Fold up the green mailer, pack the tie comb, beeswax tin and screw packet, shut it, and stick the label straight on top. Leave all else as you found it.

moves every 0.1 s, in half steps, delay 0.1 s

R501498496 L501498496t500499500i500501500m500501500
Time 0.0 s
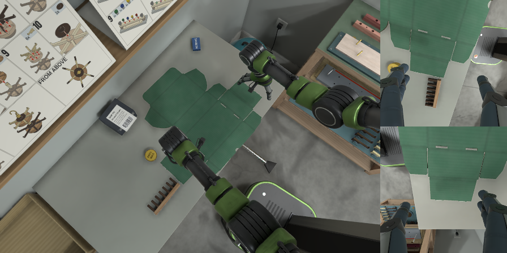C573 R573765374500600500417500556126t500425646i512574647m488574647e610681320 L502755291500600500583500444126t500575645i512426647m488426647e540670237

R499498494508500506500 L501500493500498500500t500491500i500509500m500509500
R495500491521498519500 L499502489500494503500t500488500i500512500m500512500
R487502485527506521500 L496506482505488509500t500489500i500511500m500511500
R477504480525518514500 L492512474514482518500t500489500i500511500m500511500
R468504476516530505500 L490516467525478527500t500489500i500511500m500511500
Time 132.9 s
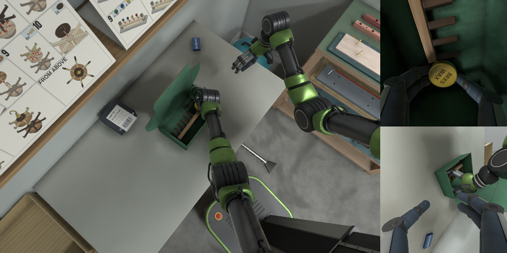C573 R553743389440571462441429462052t500465645i512534647m488534647e606707323 L512784364510599503439504579045t500531645i512468646m488470647e530695268

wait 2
Lt500488497i500511498m500510498
Lt500496499i500504499m500504499
Lt500501500i500499500m500499500
Lt500502500i500498500m500498500
Lt500503500i500497500m500497500
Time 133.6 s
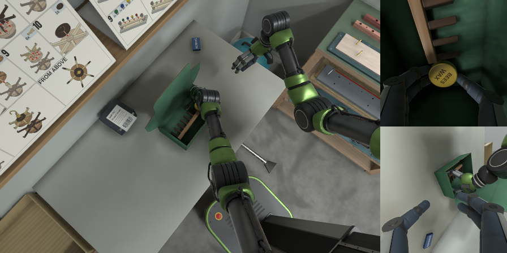C573 R554743389440571462441429462052t500465645i512534647m488534647e606707323 L512784364510599504439503579047t500532645i512467646m488469647e530695269

Lt500504500i500496500m500496500
Lt500505500i500496500m500495500
Lt500503500i500499500
Lm500498500
hold
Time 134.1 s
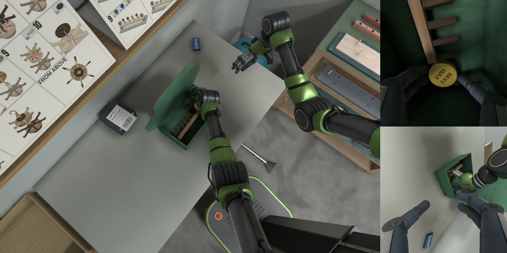C573 R554743389440571462441429462052t500465645i512534647m488534647e606707323 L512784364510599504439503579057t500537645i512462646m488463647e530695269

hold
hold
L500496496
L501496494
hold
L501496494
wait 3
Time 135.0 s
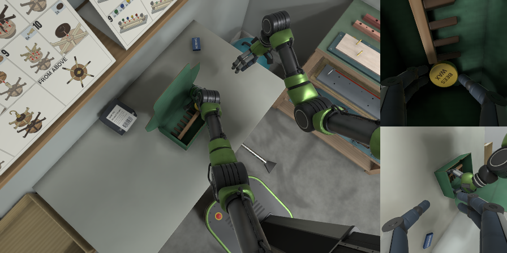C573 R554743389440571462441429462052t500465645i512534647m488534647e606707323 L512784364510599504439503579057t500537645i512463647m488463647e530696268

R503472523518482503500t500496500i500505500m500504500 L499458497t500498501i500503500m500503500
R506446548537464505500t500488500i500513500m500512500 L499420497t500496500
R509422571552448505500t500480500i500520500m500520500 L500386496501498498500t500498500
R512414579560442502500t500480500i500520500m500520500 L498376484502494494500t500495499i500504499m500504499
R512412583564442499500t500487500 L488380451503474484500t500501500i500501500m500501500
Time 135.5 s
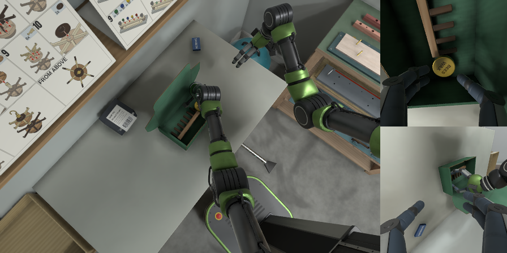C573 R554737396445576464451436441081t500450646i512549647m488549647e605705326 L512773364510599504439503579052t500535645i512465647m488466647e530699264

R512412583565442495500 L477390416504452469500t500501500
R511410583565442491500 L463400387505434457500
R509410580565442486500 L454406374508424449500m500499500
R509408580564444482500 L445408368510420446500
R511414576561450478500 L441408368511420444500
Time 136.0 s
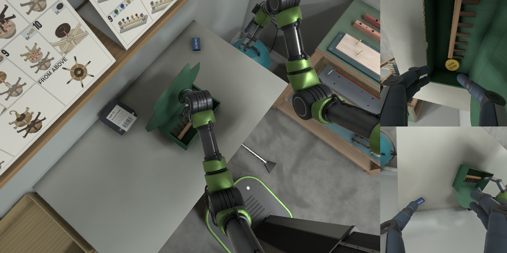C573 R557720413460590480479470407100t500441646i512558647m488558647e603701332 L507753348528595515418516555051t500535645i512466646m488466647e528709249

R509436556546464483500 L436408369513420445500
R506462533 L434406370515420445500
R503482512 L431404371516418446500
R501492503505496498500 L429402370516418446500
L429400370517418449500
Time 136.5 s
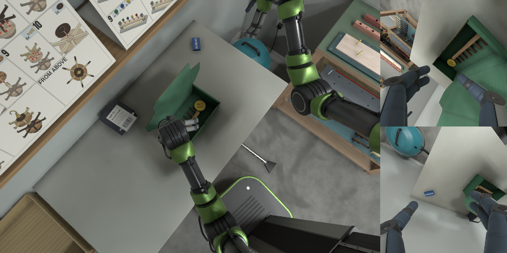C573 R559711422471596496497495400100t500441646i512558647m488558647e601698335 L496735325544578544411544512052t500535645i512466646m488466646e526716230

L430398368519418450500
L432398369520418454500
L434398368521416457500
L438400365522414459500
L444406370520418463500
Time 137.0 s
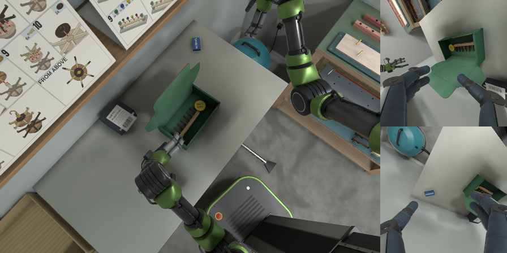C573 R558711422471596496498495400100t500441646i512558647m488558647e601697335 L482715302533558574433570476052t500535645i512466646m488466646e527719216

L462430401515438474500
L477458440
hold
hold
hold
